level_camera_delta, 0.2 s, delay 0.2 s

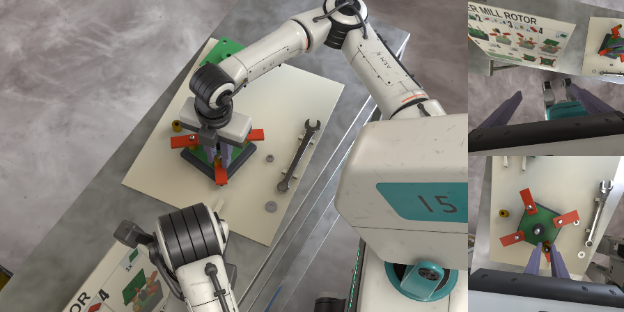R -62 1142 629, 0 100 0, 92 0 -40, 21. L -64 874 246, 0 100 0, 23 0 97, 128. Base. Camera 1221, -2 87 49, 100 3 0

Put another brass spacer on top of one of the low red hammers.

R500502500500500500517 L500500500 B500500500
